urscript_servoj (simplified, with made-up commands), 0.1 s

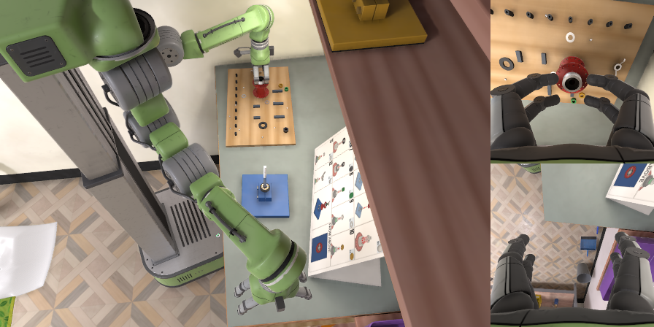R joints 75 -8 83 41 109 160 45, 192 -622 263, 0 0 -100, 98 -18 0, 126, tips 18 -74 147, 18 74 147, -18 74 147, -18 -74 147. L joints -7 -12 56 58 46 -129 -55, 494 143 103, 0 0 -100, 31 95 0, 37, tips 18 27 130, 18 -26 131, -18 -26 131, -18 26 131. Torso joints 797. Base. Camera 110 -768 1062, 16 51 -85, 92 -38 -5
right: servoj([1.3149, -0.1316, 1.4492, 0.7232, 1.9080, 2.7920, 0.7798])
right: rq_move(0)
right: set_thumb([0.018, -0.074, 0.147])
right: set_index([0.018, 0.074, 0.147])
right: set_middle([-0.018, 0.074, 0.147])
right: set_ring([-0.018, -0.074, 0.147])
left: servoj([-0.1293, -0.2013, 0.9836, 1.0073, 0.8056, -2.2440, -0.9556])
left: rq_move(180)
left: set_thumb([0.018, 0.027, 0.130])
left: set_index([0.018, -0.026, 0.131])
left: set_middle([-0.018, -0.026, 0.131])
left: set_ring([-0.018, 0.026, 0.131])
set_torso([0.797])
set_base([0.000, 0.000, 0.0000])

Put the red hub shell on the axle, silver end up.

left: servoj([-0.1303, -0.1974, 0.9704, 1.0077, 0.7954, -2.2286, -0.9645])
left: rq_move(181)
left: set_middle([-0.018, -0.027, 0.130])
left: set_ring([-0.018, 0.027, 0.130])
set_base([0.000, 0.000, 0.0002])
